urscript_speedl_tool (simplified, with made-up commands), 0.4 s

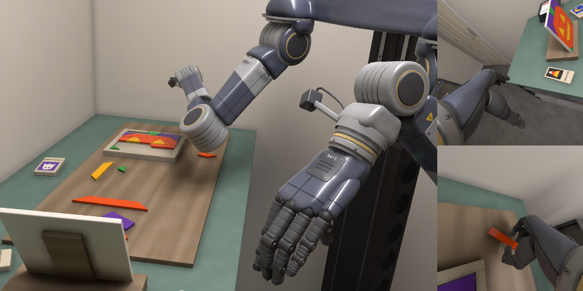R -3 485 1408, -1 100 0, 68 1 73, 13, tips 17 27 107, 17 66 108, 6 43 74, -10 40 66, -21 39 59. L 123 319 492, 0 100 0, 80 0 60, 96, tips 15 12 123, 21 -106 124, 4 -106 125, -13 -107 122, -28 -104 102. Base. Camera 517, 2 35 94, 100 -7 0

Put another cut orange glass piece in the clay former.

right: speedl(in_tool([0.022, 0.015, 0.039, -0.01, -0.01, 0.01]), a=5)
right: rq_move(221)
right: set_thumb([0.000, 0.000, 0.000])
right: set_index([0.000, 0.000, 0.000])
right: set_middle([0.000, 0.000, 0.000])
right: set_ring([0.000, 0.000, 0.000])
right: set_little([0.000, 0.000, 0.000])
left: speedl(in_tool([0.000, 0.000, 0.000, 0.00, 0.00, 0.00]), a=5)
left: rq_move(0)
left: set_thumb([0.000, 0.000, 0.000])
left: set_index([0.000, 0.000, 0.000])
left: set_middle([0.000, 0.000, 0.000])
left: set_ring([0.000, 0.000, 0.000])
left: set_little([0.000, 0.000, 0.000])
set_base([0.000, 0.000, 0.000])
